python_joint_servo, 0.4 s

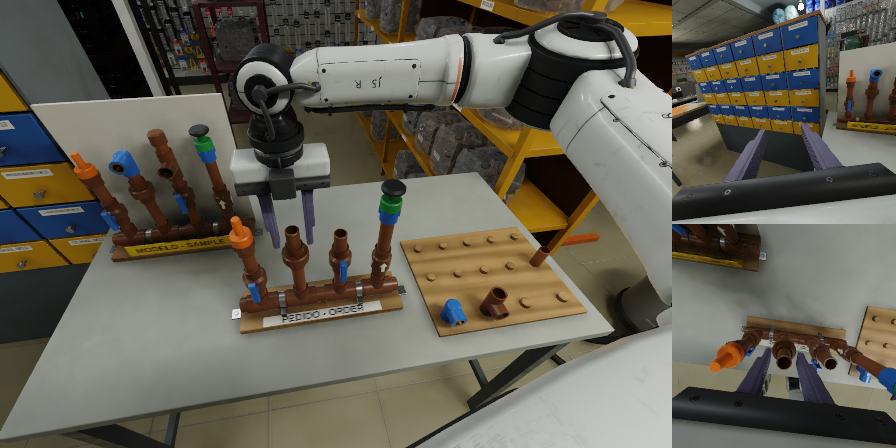R joints 100 26 -98 91 -81 86 78, 486 -102 233, 0 0 -100, -25 -97 0, 46. L joints -36 18 40 134 -140 31 -3, 415 485 244, 96 21 -20, 21 -98 0, 62. Torso joints 395. Base. Head -24 45. Camera 144 -33 606, 65 -29 -71, -41 -91 0
right.servo_j([1.749, 0.459, -1.712, 1.580, -1.415, 1.508, 1.363])
right.gripper.move(0.046)
left.servo_j([-0.633, 0.321, 0.703, 2.333, -2.435, 0.533, -0.053])
left.gripper.move(0.062)
torso.move(0.395)
base.move(0.000, 0.000, 0.000)
head.move(-0.417, 0.786)

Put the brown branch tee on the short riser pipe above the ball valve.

right.servo_j([1.817, 0.464, -1.665, 1.565, -1.355, 1.587, 1.351])
left.servo_j([-0.634, 0.320, 0.703, 2.333, -2.435, 0.532, -0.053])
head.move(-0.415, 0.785)
